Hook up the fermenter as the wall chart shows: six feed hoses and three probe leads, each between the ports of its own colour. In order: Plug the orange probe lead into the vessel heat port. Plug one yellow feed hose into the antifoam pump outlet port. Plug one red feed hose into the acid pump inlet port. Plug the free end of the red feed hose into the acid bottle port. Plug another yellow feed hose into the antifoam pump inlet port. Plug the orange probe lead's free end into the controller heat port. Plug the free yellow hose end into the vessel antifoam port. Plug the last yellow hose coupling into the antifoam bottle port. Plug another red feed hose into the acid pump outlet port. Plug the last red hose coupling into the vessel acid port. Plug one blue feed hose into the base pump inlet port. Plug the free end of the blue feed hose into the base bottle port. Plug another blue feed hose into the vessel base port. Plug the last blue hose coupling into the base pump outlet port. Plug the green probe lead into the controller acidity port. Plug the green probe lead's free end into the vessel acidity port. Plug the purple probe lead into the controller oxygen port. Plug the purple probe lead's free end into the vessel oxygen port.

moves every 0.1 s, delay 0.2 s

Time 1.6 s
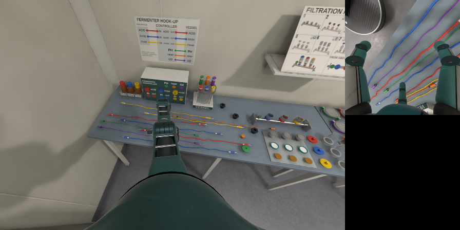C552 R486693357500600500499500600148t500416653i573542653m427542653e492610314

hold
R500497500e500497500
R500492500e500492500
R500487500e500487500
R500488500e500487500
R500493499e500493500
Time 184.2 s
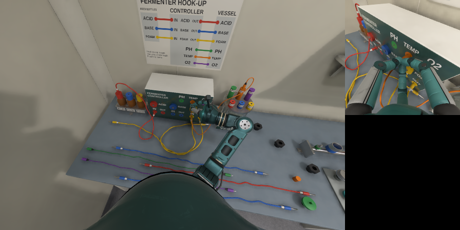C552 R527624363453538579587537533000t500491654i505503650m491505654e529635278

R500501513
R500502513
hold
R500501513
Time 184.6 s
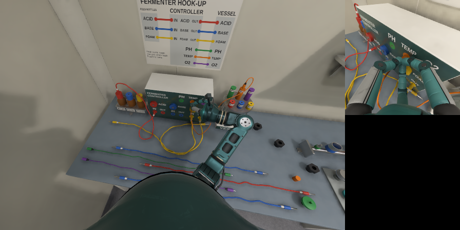C552 R528624365452539579586538534001t500491654i505503651m490506654e530634281

hold
hold
Rt500510495i495497497m514492492
Rt500511494i494496496m515491491
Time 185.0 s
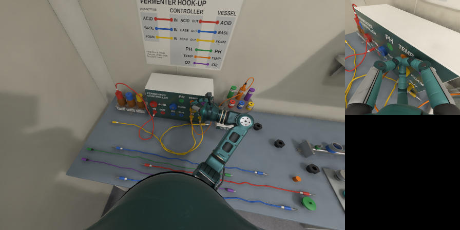C552 R528623366453538579587537533001t500491654i505503651m489506655e530633280

R497502503
R498501501t500506496i498499498m510494493
R499500499t500496498i507504501m500500496
R499500498t500489499i512507502m494504498
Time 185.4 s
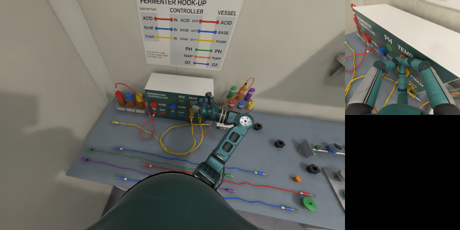C552 R529623366453538580587537533001t500491654i504503650m489506655e530633280

R499499496t500498500i504502502m501499499
R500498495t500495501i508505503m497502501
R503497494t500493500i511507502m494504500
R507494493t500488500i512507501m489506500
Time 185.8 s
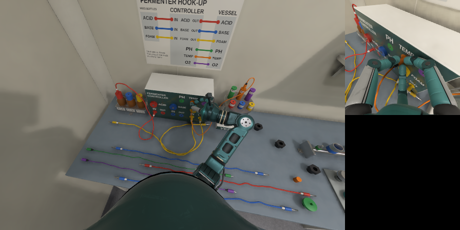C552 R529623364453538580587537533012t500485653i511506652m487507653e531634279

R511491492i508505500m491505500
R511490490
R509491490
R504494494
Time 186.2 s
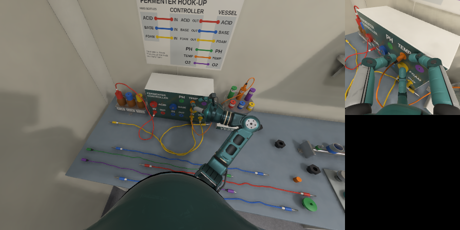C552 R532620361453538580587537533035t500474653i522513653m478513653e532633278

R501498498
hold
hold
hold
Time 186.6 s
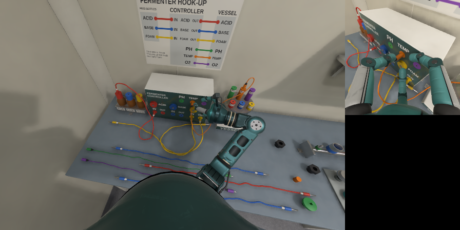C552 R534618358453538580587537533037t500474653i523513653m477513653e534633277

R497495500504500497500t500503500i497498500m503498500
R494489501508499493500t500506500i495497500m505497500
R491486502511498490500
R489485502513498488500t500501499i499499499m502499499
R487487501513498488500t500508497i490494496m510494496
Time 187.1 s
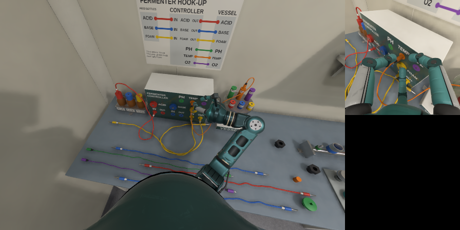C552 R532616359455536582588531535031t500476653i521512653m479512653e533633277

R486488501513497488500t500502500i498499500m502499500
R484490502514497487500t500507497i491495496m509495496
R483493502514497487500t500515493i482490489m518489489
R483495501513496488500t500498501i503502501m497502501
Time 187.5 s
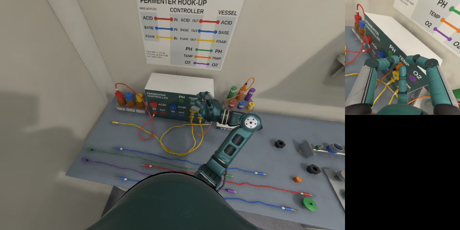C552 R527609359458527586590507542016t500483651i514508651m486508651e531634278

R482496501513496487500m491505505
R482497501513496487500i509505505
R482499501513496487500
R482500501513496487500
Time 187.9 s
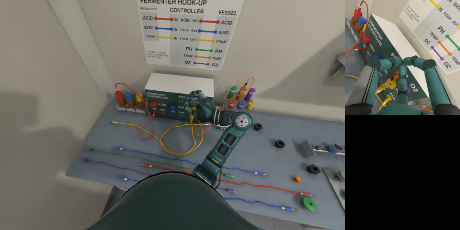C552 R520607360458517589587479545013t500484651i512507650m488507650e527635278

R481501501513496487500
R481502501512495487500
R482503501512495486500
R482504501512495486500
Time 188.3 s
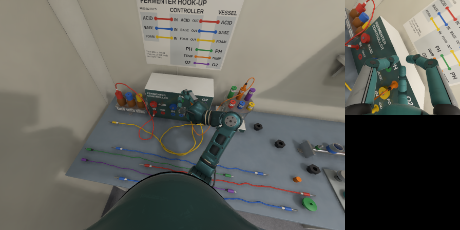C552 R512606361455509589579457544021t500481652i516509652m484509652e523637277

R482505501511495486500
R482506501511494486500
R482506501511494486500
R483507501510494486500
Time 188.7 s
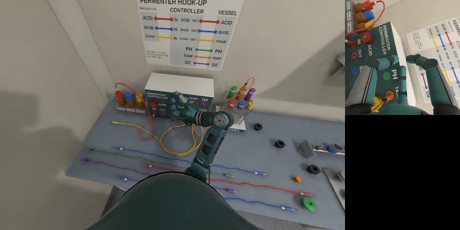C552 R503608361449502586561431539021t500481652i516509652m484509652e518639276

R484507500510494486500
R485508500510493486500
R485508501510493485500
R485508501509493485500
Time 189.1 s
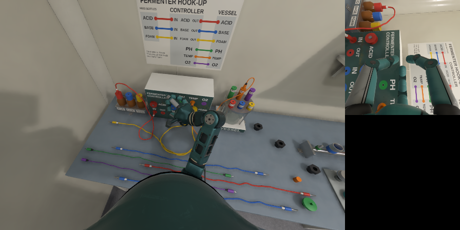C552 R496610361442501582544416532021t500481652i516509652m484509652e515640276

R486508500509493485500
R487509500509493485500
R488509500508492485500
R488508501508492485500
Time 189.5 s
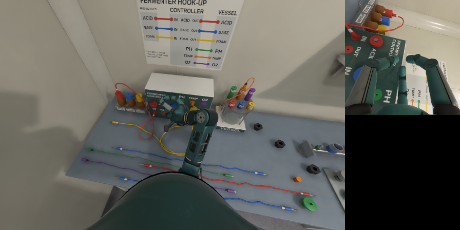C552 R488615361433503574517404520021t500481652i516509652m484509652e512640277

R489508501508492485500
R490508500508492485500
R491508500507492485500
R492507500507492485500
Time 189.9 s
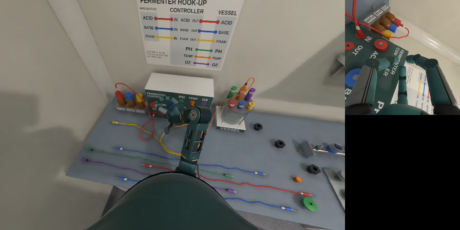C552 R483619361426511566493401508021t500481652i516509652m484509652e510640278

R492507499507492485500
R493507499507491485500
R493506500507491485500
R494506500506491485500
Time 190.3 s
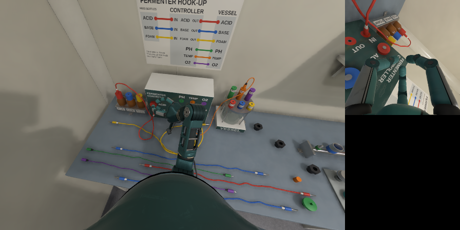C552 R479622361421521558470405495021t500481652i516509652m484510652e508639280

R495505499506491485500
R496505499506491484500
R497505499506491484500
R498504498506491485500
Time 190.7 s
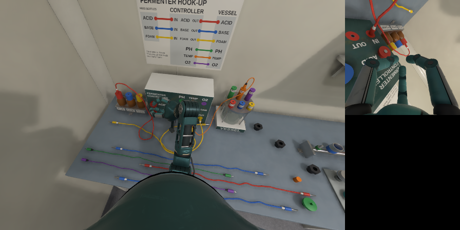C552 R476625361420534549451415480021t500481652i516509652m484510652e506638283

R498504498505491485500
R499503498505491484500
R500503498505491484500
R500503498505491485500
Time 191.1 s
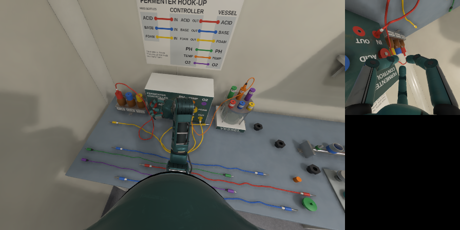C552 R476628360424549542436431465021t500481652i516509652m484510652e504637286

R501502498504491485500
R502502497504490484500
R503502496504490484500
R503502496503490484500
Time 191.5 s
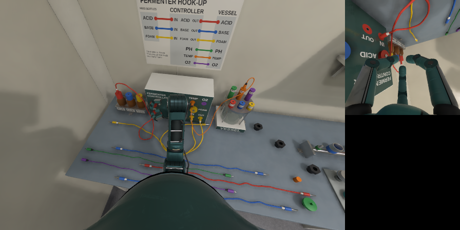C552 R476630359432564536428451451021t500481652i516509652m484510653e501635288

R504503497502490484500
R505503497502490485500
R506504497502490485500
R506505496502490484500
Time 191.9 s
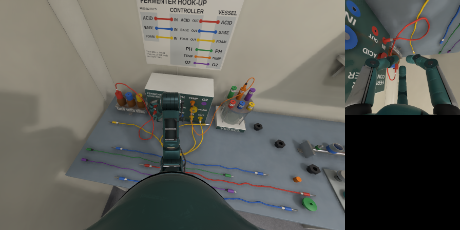C552 R478631357444578529427471438021t500481652i516509652m484510653e498634290

R506506496501490484500
R507508497500489485500
R508509498499489485500
R509511499499489485500
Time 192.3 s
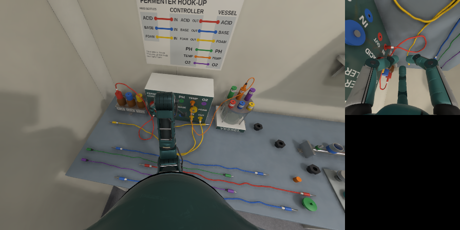C552 R481633355460589524433490426021t500481652i516509652m484510653e495634290

R508514499499488485500
R509517500498488486500
R509518501497489487500
R505512501498493492500
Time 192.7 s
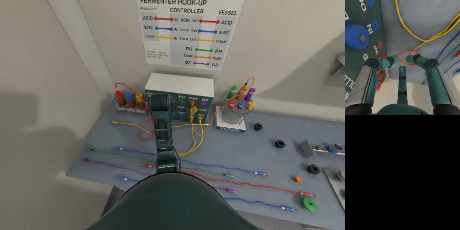C552 R485638354476595517445501417021t500481652i516509652m484510653e494635288

hold
R500500500
hold
R501502500500499499500
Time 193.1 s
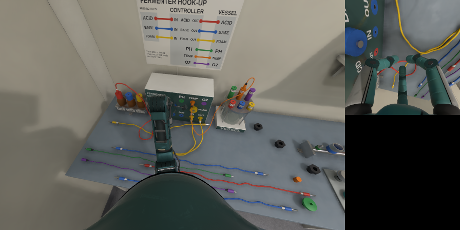C552 R488644354489599512457506410021t500481652i516509652m484510653e493636287

R504513501498494495500
R507524502496489491500
R507527503496489491500
R506524502497491493500
R503514501498495496500
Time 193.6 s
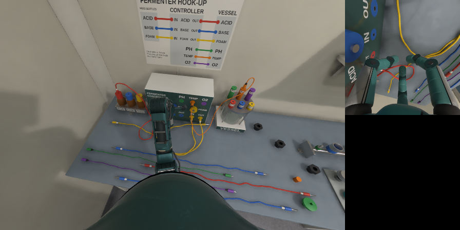C552 R490649355495600508465506406021t500481652i516509652m484510653e493637285

hold
hold
R500500500501500500500
hold
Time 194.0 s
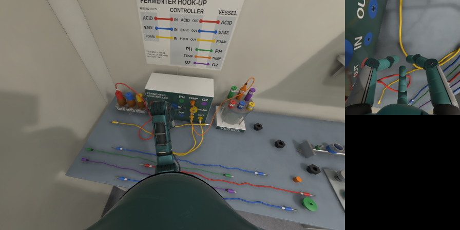C552 R492656355501600504474504404021t500481652i516509652m484510653e494638283

hold
R501509500500504500500t500497500i503502500m498501500
R501519500500508500500
R500522501m498501500
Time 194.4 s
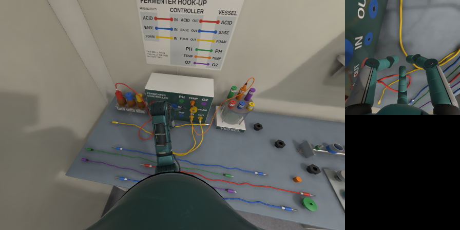C552 R492656355501600505474505404021t500481652i516509652m484510653e494638282

R500521501
R501518500
R501513500
R500509500
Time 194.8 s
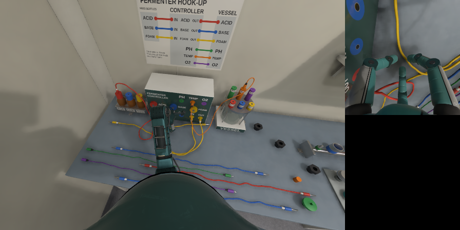C552 R492664356502600505467505406026t500478652i519511652m482511653e494640279

R500506501
hold
Ri500500501
Rt500504501i497498501m503498501
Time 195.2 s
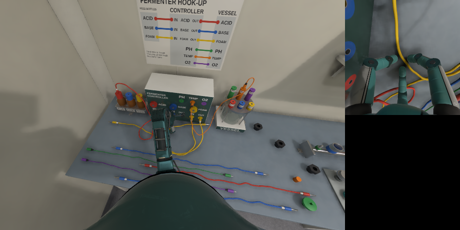C552 R492669356502600505467505406026t500478652i519511652m482510652e494641278

R500504500
Rt500505500i496498500m504498500
Rt500506499i496498500m504498500
Rt500506499i496498500m504498500
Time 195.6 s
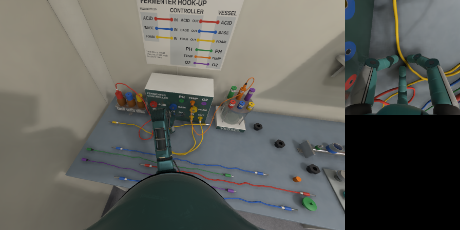C552 R492668356502600505467505406022t500481653i517510652m484509652e494641278

Rt500505500i497498501m504498501
Rt500504500i497498500m503498500
Rt500504500i497498500m504498500
Rt500505500i496498500m504498500
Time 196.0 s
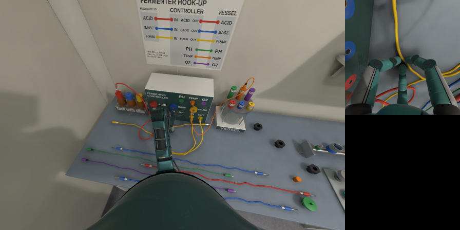C552 R492669356502600505467505406011t500487652i513508652m488507652e494641278

Rt500505500
Rt500506499i496498500m504498500
Rt500502499i495497500m505497500
hold
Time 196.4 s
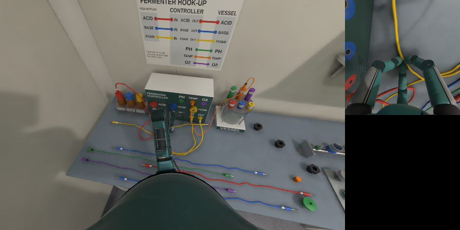C552 R492668356502600505467506406005t500490654i511506653m491505653e494641278

Ri499499499m506497499
Rm507496499
Rt500507496i491495495m508495495
Rt500515492i481489489m517490488
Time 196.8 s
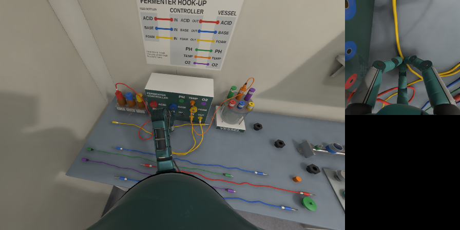C552 R492668356502600505467506406003t500490654i510506654m493504654e494641278

Rt500521487i472484480m524486479
R501502500t500522486i471483478m526485477
R501496500t500521487i472484479
R501489500
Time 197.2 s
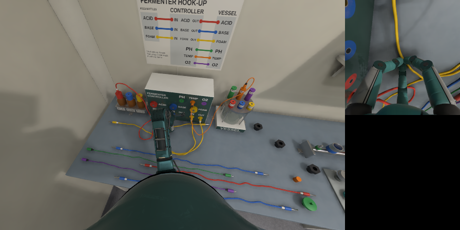C552 R492668356501600505467506406000t500493652i509505653m495503653e494641278

R500482500
R500484499
R500492500
hold
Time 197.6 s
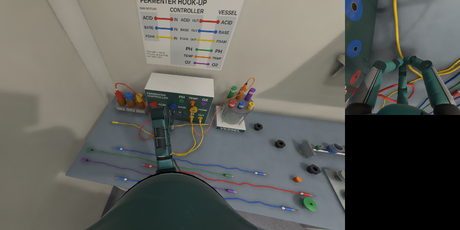C552 R492664356502600505467505406000t500494652i509505653m495503653e494640279

hold
hold
hold
R499496489500501501500
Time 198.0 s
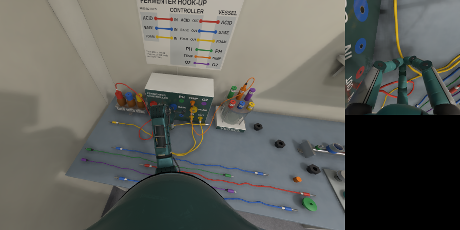C552 R492662356502600505467505406000t500494652i509505653m495503653e494639280

R498493479
R497490470499500502500
R495488465499499502500
R492487463499499502500
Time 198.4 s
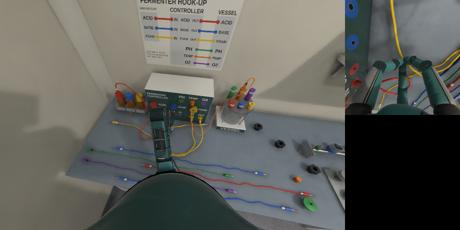C552 R491660350500600505466505406000t500494652i509505653m495503653e494641277

R490487463499499503500
R488486464500498503500
R485487466500497503500
R481488469500496504500
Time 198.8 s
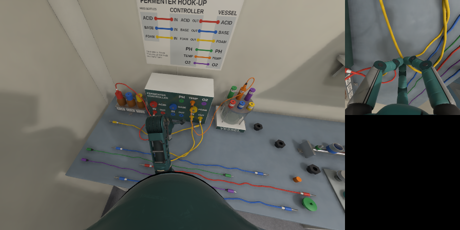C552 R488655336497600505467504406000t500494652i509505653m495503653e494644269

R476488472500495504500
R470491480501495504500
R465494488501495503500
R462498497500496502500
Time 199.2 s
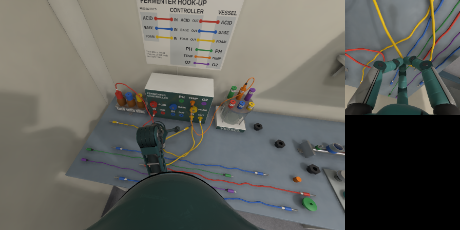C552 R478649321491599506474504404000t500494652i509505653m495503653e492645263

R461503505500497501500
R463509510501499499500
R466514512501500498500
R471520514500502496500
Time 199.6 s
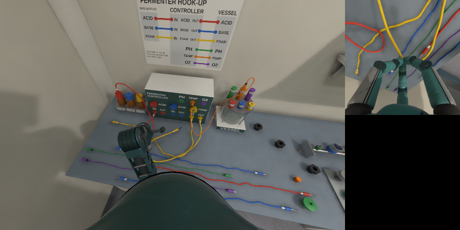C552 R464648320489599507479504402000t500494652i509505653m495503653e487644264

R475524515499504494500
R477523516499504494500
R477519516499503496500
R481516513499502497500
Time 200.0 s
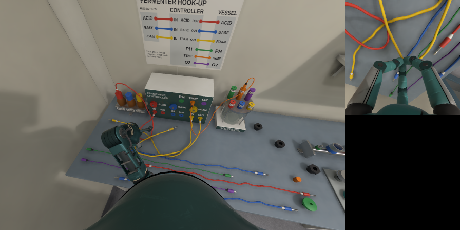C552 R449658326497600506476505403000t500494652i509505653m495503653e481643266

R487514510
R493514506
R498515502t500520487m526485478
R500510499500500500500t500511492i482490486m517490486
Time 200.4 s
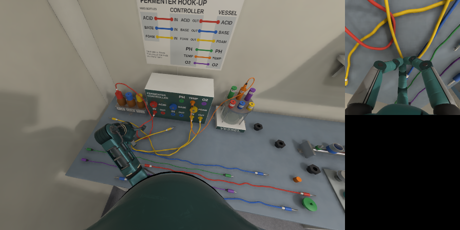C552 R442665332501600505473505404000t500494652i509505653m495503653e476640269

Rt500493498i500500496m497501496
R500501500t500481501i513507500m484509500
Rt500479502i515508501m481511501
Rt500481502i515509501
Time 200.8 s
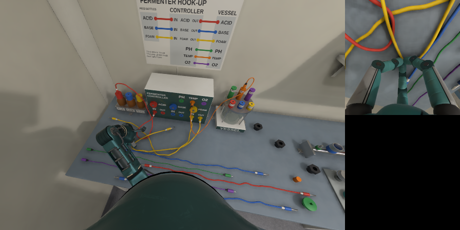C552 R442669332501600505474505404002t500491650i510506651m494504650e476641268

Rt500493501i512507501m492505501
Rt500500501m495503501
R501500500t500498500i509505501m493504501
R506498500t500496500i509505501m491505501
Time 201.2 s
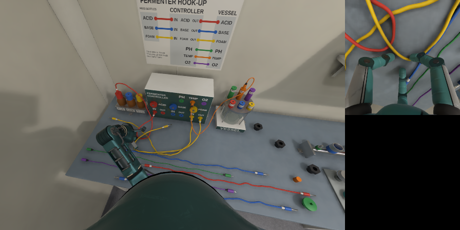C552 R442668332501600505473505404040t500471653i525515652m478513652e476641268

R511495500t500497499i507504500
R514490500t500494500m494504500
R514485500t500496500i499499500m498501500
R509484500t500491500i502501500m495503499
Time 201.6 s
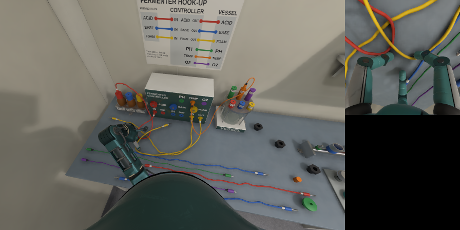C552 R445667332501600505473505404054t500468652i534520652m470518653e478641268

R502482500t500488500i507504500m491505500
R500476500t500487500i510506500m489506500
R499472500
R500481500
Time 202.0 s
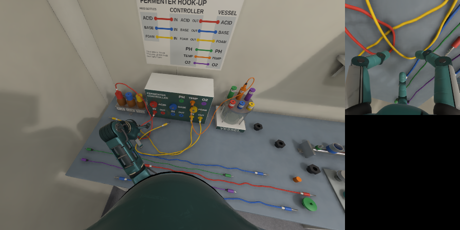C552 R448659332501600505473505404070t500456653i538522652m462522653e478641270

hold
hold
hold
R503490507500501500500t500503500i498499500m502499500
